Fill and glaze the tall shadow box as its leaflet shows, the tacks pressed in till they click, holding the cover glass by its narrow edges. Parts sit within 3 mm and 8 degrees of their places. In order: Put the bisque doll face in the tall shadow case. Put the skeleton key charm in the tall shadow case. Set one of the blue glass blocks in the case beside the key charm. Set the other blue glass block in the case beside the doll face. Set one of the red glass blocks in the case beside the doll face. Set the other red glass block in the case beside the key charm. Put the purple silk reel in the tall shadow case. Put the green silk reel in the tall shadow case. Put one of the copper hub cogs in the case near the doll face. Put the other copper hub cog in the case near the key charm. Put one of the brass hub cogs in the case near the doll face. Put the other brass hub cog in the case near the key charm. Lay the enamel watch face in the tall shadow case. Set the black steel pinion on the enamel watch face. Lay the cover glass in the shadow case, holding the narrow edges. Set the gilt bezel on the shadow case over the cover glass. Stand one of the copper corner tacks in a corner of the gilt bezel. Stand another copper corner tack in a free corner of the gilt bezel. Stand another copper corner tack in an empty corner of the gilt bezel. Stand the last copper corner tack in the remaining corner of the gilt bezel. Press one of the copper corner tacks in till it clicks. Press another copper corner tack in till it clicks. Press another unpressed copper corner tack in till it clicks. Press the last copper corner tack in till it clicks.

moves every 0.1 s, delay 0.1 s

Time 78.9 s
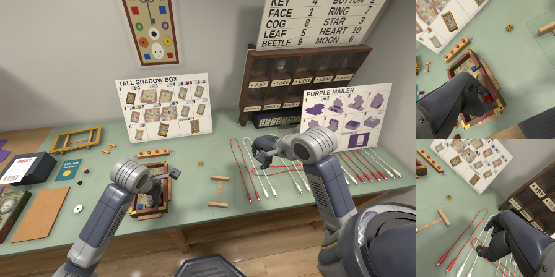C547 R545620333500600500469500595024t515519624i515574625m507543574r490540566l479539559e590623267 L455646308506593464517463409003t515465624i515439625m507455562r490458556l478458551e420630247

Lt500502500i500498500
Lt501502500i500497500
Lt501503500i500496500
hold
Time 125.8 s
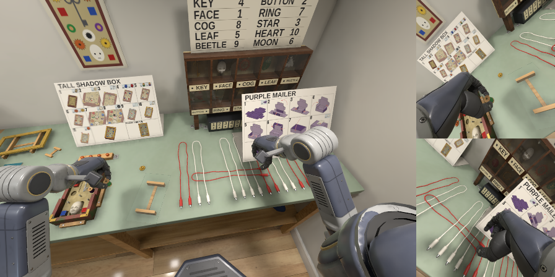C547 R545620333500600501469500595024t515519624i515574625m507543574r490540566l479539559e590623267 L412623313500600500505500400005t515467624i516439626m507455563r490457556l478459551e410626233

L450513502501496500500e494496491
L449513502501496501500
L450512502500496501500
L451513502500496500500
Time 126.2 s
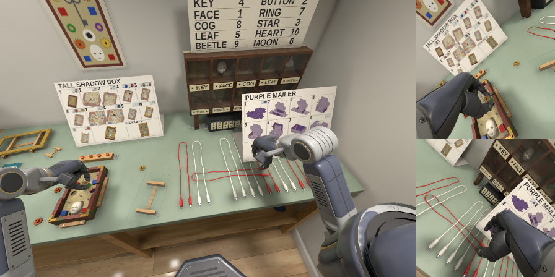C547 R545619333500600501469500595024t515519624i515574625m507543574r490540566l479539559e590623267 L390629315500600500511500401005t515467624i516439626m507455563r490457556l478459551e407624230

L454516502500497500500
L461519502500497501500
L477522501
L491524499501499501500e508505495
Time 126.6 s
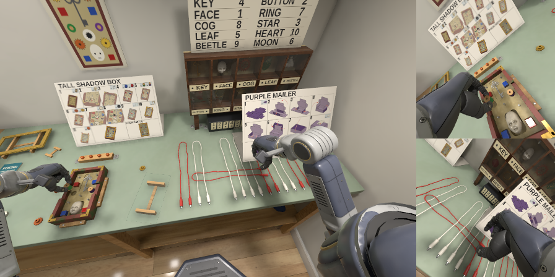C547 R545619333500600501469500595024t515519624i515574625m507543574r490540566l479539559e590623267 L371637316501600499516499401005t515467624i516439626m507455563r490457556l478459551e405623230

L499518499
L501509499
L501504499500500500500
L501502499
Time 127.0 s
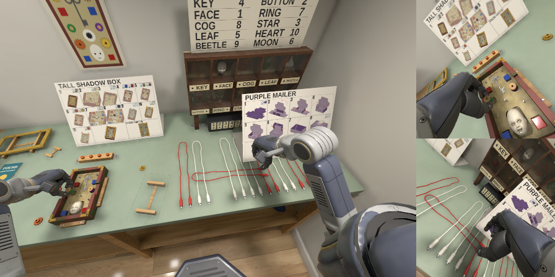C547 R545620333500600501469500595024t515519624i515574625m507543574r490540566l479539559e590623267 L370644316500600500516500401005t515467624i516439626m507455563r490457556l478459551e407624229

hold
hold
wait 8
L501499499
L502499499501500500500
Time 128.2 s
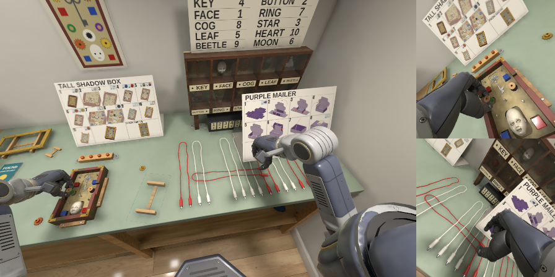C547 R545620333500600501469500595024t515519624i515574625m507543574r490540566l479539559e590623267 L370644316500600500516500401005t515467624i516439626m507455563r490457556l478459551e407625229

L503499499
L503499499501500500500
hold
L500500499
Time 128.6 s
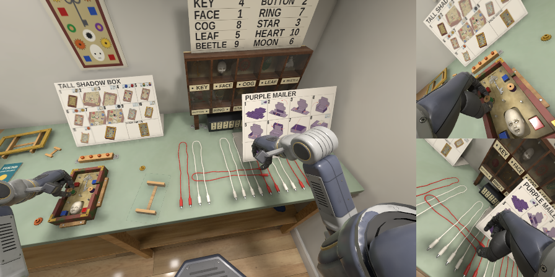C547 R545620333500600501469500595024t515519624i515574625m507543574r490540566l479539559e590623267 L371644316500600501516501401005t515467624i516439626m507455563r490457556l478459551e408625229

L500501499
L500502499
L500503499
L500503499
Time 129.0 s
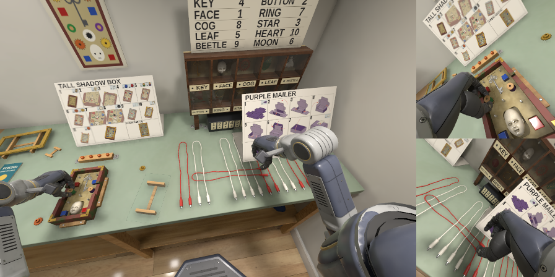C547 R545620333500600501469500595024t515519624i515574625m507543574r490540566l479539559e590623267 L371646316500600501516501401005t515467624i516439626m507455563r490457556l478459551e409626229

hold
L501500499
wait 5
L501500500
Lt502490497i501511496
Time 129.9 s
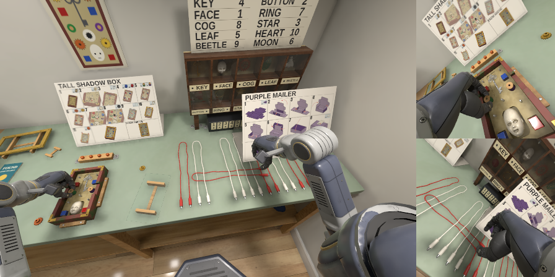C547 R545620333500600501469500595024t515519624i515574625m507543574r490540566l479539559e590623267 L371646316500600501516501401005t515467624i516439626m507455563r490457556l478459551e409626229

hold
hold
Lt501495499i501505499
Lt499500500i500499500
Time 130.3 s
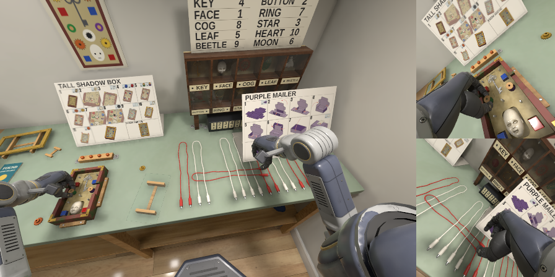C547 R545620333500600501469500595024t515519624i515574625m507543574r490540566l479539559e590623267 L371646316500600501516501401005t516467624i516439625m507455563r490457556l478459551e409626229

Lt500501500i500498500
Lt500502500i500497500
L500499499t500503500i500497500
hold
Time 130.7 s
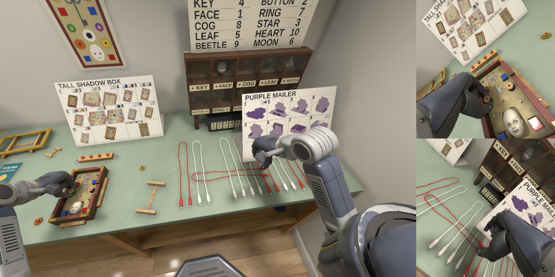C547 R545620333500600501469500595024t515519624i515574625m507543574r490540566l479539559e590623267 L371646316500600501516501401009t516470624i516436625m507455563r490457556l478459551e409626229

Lm500501504r500501502l500501502
Lt500501500m500501506r500500504l500501503
Lt500501500m499500507r500501504l501503504
Lm499500507r500502506l501501505
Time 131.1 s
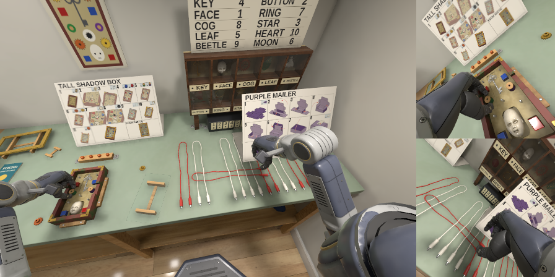C547 R545620333500600501469500595024t515519624i515574625m507543574r490540566l479539559e590623267 L371646316500600501516501401011t515471624i515435625m507457567r490457559l478460553e409626229

Lr500501504
Lm500501503r500500503l500500503
Lm500500502r500500502
L501495499t500499500m500500502r500501503l500500502
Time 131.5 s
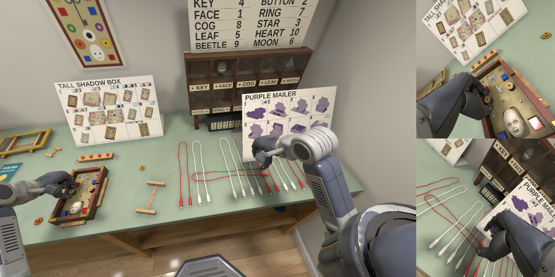C547 R545620333500600501469500595024t515519624i515574625m507543574r490540566l479539559e590623267 L371646316500600501516501401011t515472624i516434625m506457573r490459563l479461558e409626229

L501487499
L497480500
L492476502
L483481505500499500500
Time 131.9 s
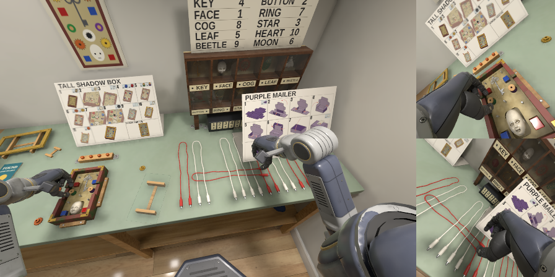C547 R545620333500600501469500595024t515519624i515574625m507543574r490540566l479539559e590623267 L369638316500600501516501401010t515471624i516434625m506457574r490460566l478461560e404623230

L469491507
L463499509501499500500
L464505509501498501500
L474512506e490491505
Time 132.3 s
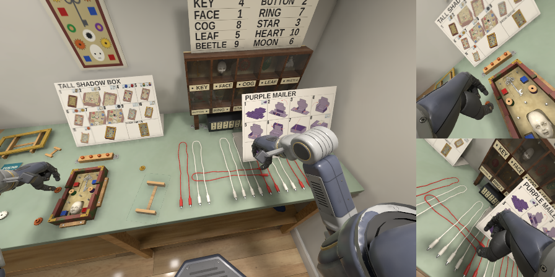C547 R545620333500600501469500595024t515519624i515574625m507543574r490540566l479539559e590623267 L355637320500600501519501402010t515471624i516434625m506457574r490460566l478461560e396616234

L488518502
L497517499
L501511499
L501506500
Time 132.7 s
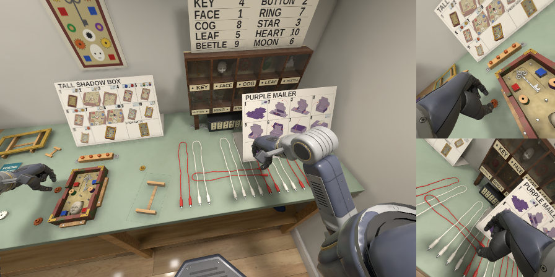C547 R545619333500600501469500595024t515519624i515574625m507543574r490540566l479539559e590623267 L351644321500600501519502402010t515471624i516434625m506457574r490460566l478461560e397616234

hold
L501501499
hold
hold
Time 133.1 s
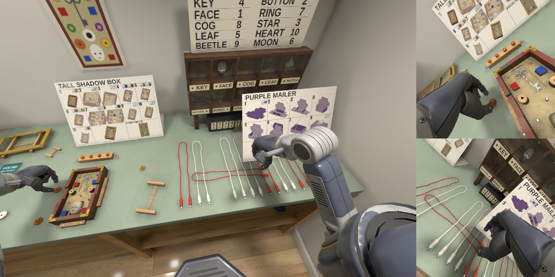C547 R545619333500600501469500595024t515519624i515574625m507543574r490540566l479539559e590623267 L351645321500600502519502402010t515471624i516434625m506457574r490460566l478461560e397617234

hold
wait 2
L499502499
L498506499
L497509499
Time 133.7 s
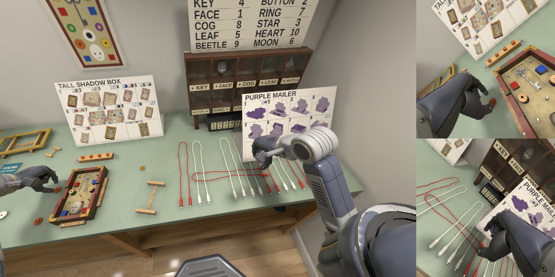C547 R545619333500600501469500595024t515519624i515574625m507543574r490540566l479539559e590623267 L351647321500600501519502402010t515471624i516434625m506457574r490460566l478461560e397617235

L497510498
L499509498
L500508499
L500505500
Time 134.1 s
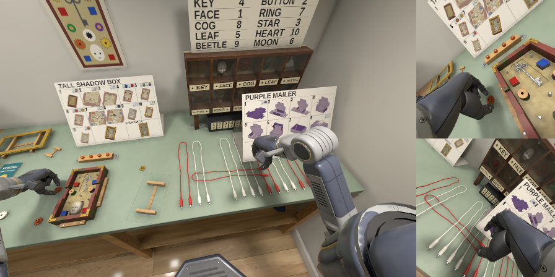C547 R545619333500600501469500595024t515519624i515574625m507543574r490540566l479539559e590623267 L350651320500600502519502402010t515471624i516434625m506457574r490460566l478461560e398618235

L501503499
L501501499
hold
Lt500501500
hold
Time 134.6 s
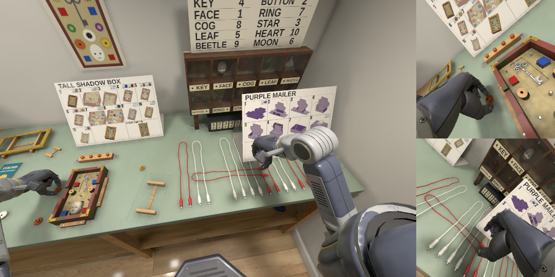C547 R545619333500600501469500595024t515519624i515574625m507543574r490540566l479539559e590623267 L350652321499600502519502402010t515471624i516434625m506457574r490460566l478461560e398618235

Lt500497500i500504500
Lt500496500i500505500
Li500505500
Lt500498499i500502499
Lt501494498i501506498m500500498r500500498l501500499
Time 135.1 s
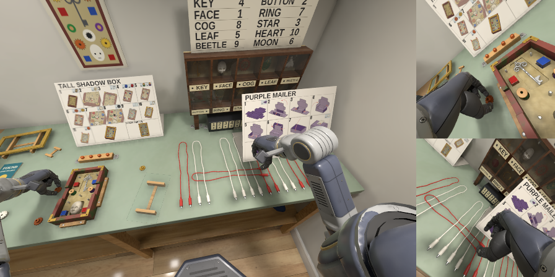C547 R545619333500600501469500595024t515519624i515574625m507543574r490540566l479539559e590623267 L349652321499600501519502402007t515469624i516438626m506457574r490460566l478461560e398618235

Lm500500497r500500497l501500497
hold
L500500499t500496499i500503499m500500497r500500497
L500499499m500500497r500500497l500500498
Lm500500497l500500498
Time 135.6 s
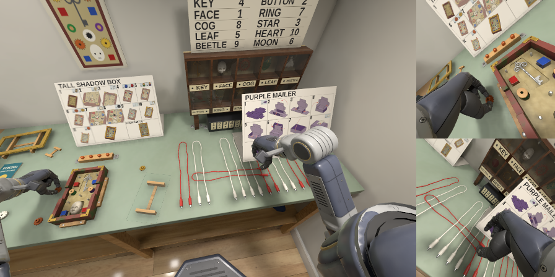C547 R545619333500600501469500595024t515519624i515574625m507543574r490540566l479539559e590623267 L349652321500600501519502402003t515466623i516441624m506456570r490460562l479461556e398618235

L500498499m500500497r500500497l500500498
hold
Li500503499m500500497r500499498l500499498
Lm500499498
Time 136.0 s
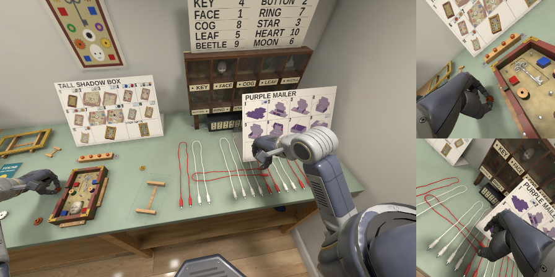C547 R545619333500600500469500595024t515519624i515574625m507543574r490540566l479539559e590623267 L349651320500600501519501402003t515466623i516441624m506456568r490460560l479461554e398618235

hold
Lr499499499
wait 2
L501495499
L501489499
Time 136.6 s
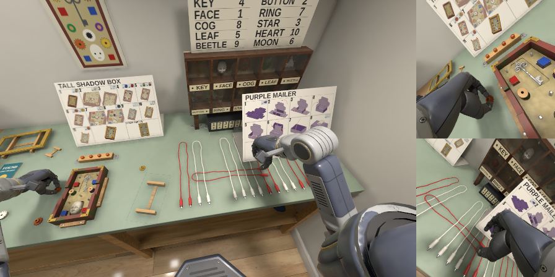C547 R545619333500600501469500595024t515519624i515574625m507543574r490540566l479539559e590623267 L350651320500600501519502402003t515466623i516441624m506455566r490458558l478460553e398618235

L501480499
L502472499
L508470495
L516473489e498499491
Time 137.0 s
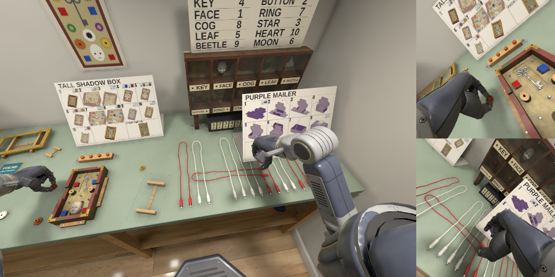C547 R545619333500600501469500595024t515519624i515574625m507543574r490540566l479539559e590623267 L350642320499600502519502402003t515466623i516441624m506455566r490458558l478460553e396616234

L527483482500501499500
L536493476
L540499474500501500500
L538502476
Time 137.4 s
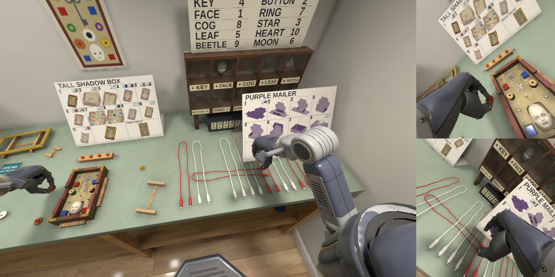C547 R545619333500600501469500595024t515519624i515574625m507543574r490540566l479539559e590623267 L365636310499600502518502402003t515466623i516441624m506455566r490458558l478460553e404622227

L526510484499501500500
L512517492
L504516497500501499500
L501510499
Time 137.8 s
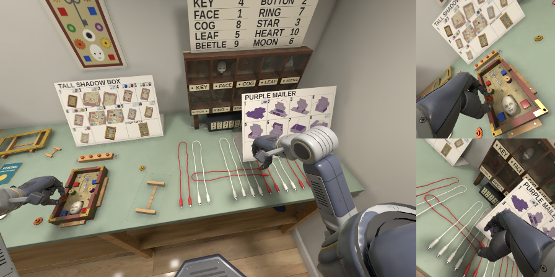C547 R545619333500600500469500595024t515519624i515574625m507543574r490540566l479539559e590623267 L372641306500600502517502401003t515466623i516441624m506455566r490458558l478460553e414628225

L500504499
L501501499
hold
L500500500
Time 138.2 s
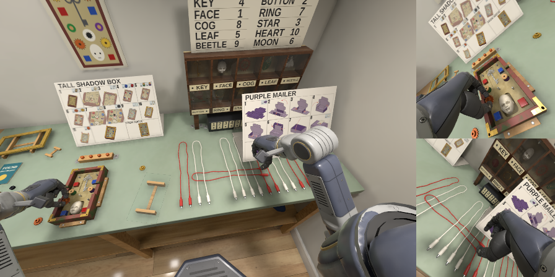C547 R545619333500600501469500595024t515519624i515574625m507543574r490540566l479539559e590623267 L372643306500600502517502401003t515466623i516441624m506455566r490458558l478460553e414628225

hold
hold
hold
L501500499
L501502499500501500500
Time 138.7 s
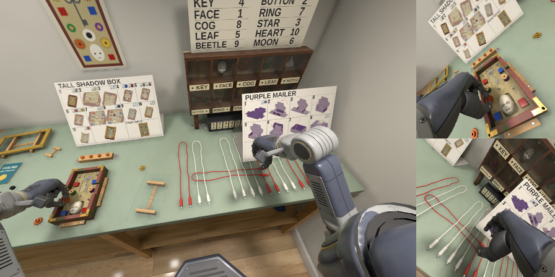C547 R545619333500600501469500595024t515519624i515574625m507543574r490540566l479539559e590623267 L372643306500600502516502401003t515466623i516441624m506455566r490458558l478460553e414628225

L501504499
L500505499499501500500
L500505499499502500500
L500505500
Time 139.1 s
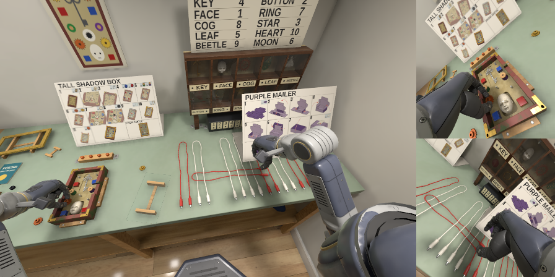C547 R545619333500600501469500595024t515519624i515574625m507543574r490540566l479539559e590623267 L372645306500600501514501401003t515466623i516441624m506455566r490458558l478460553e415628225

L501504500500501500500
L501502499500501500500
hold
hold
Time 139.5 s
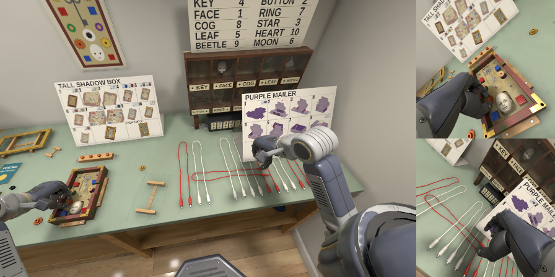C547 R545619333500600501469500595024t515519624i515574625m507543574r490540566l479539559e590623267 L372647306500600500513500401003t515466623i516441624m506455566r490458558l478460553e415629225

hold
Lt500498500i500501500
Lt499500500i500499500
Lt500502500i500498500
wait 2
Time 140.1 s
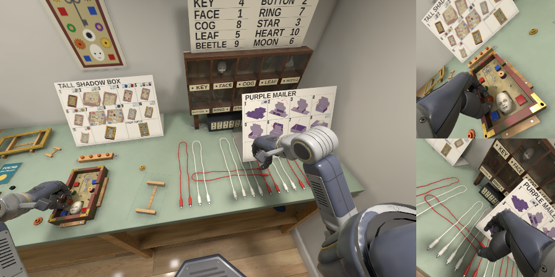C547 R545619333500600501469500595024t515519624i515574625m507543574r490540566l479539559e590623267 L372647306500600501513500401005t515467623i516440624m506455566r490458558l478460553e415629225

Lt500502500i499498500m500500502r500500502l500500502
Lt500502501i499497501r500501504l500501504
L500495500t500502501m500502505r500500504
L500486500t500502501i500498501r500500504l500500503
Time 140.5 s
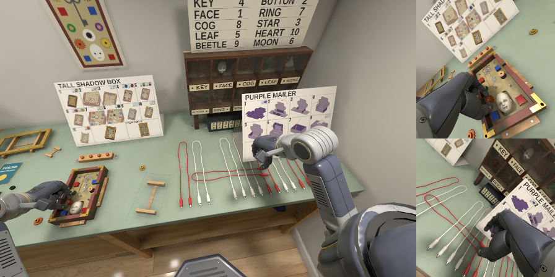C547 R545619333500600501469500595024t515519624i515574625m507543574r490540566l479539559e590623267 L372646306500600501513500401009t515470624i515437625m506456568r490459562l478460556e415628225

L497478497500501500500i500499500m500500505r500500502l501500502e485491498
L491475492500502500500r500500502e480488496
L480480485500505500500m500500502r500500502l501500501
L468490477501508500500m500500502l500500501
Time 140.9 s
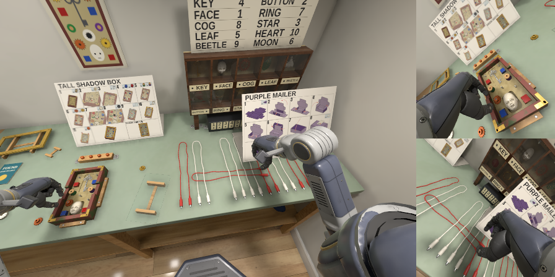C547 R545619333500600500469500595024t515519624i515574625m507543574r490540566l479539559e590623267 L366636302500600501507501400010t515471625i515436625m507457573r490459565l479460558e407624224

L461499472501510500500
L461504472500510500500r500501501
L471510479500508500500l501501501
L485518489
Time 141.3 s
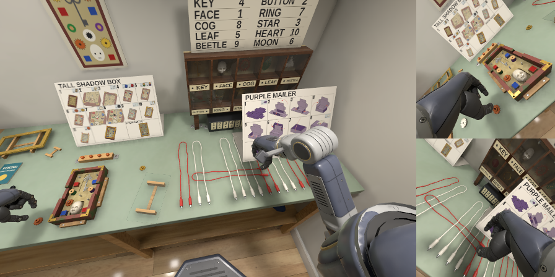C547 R545619334500600501469500595024t515519624i515574625m507543574r490540566l479539559e590623267 L351640292501600501495501400010t515471625i515435625m507457574r490460566l479461559e401619221

L496520496500501501500
L500513499
L501506499
L501503499
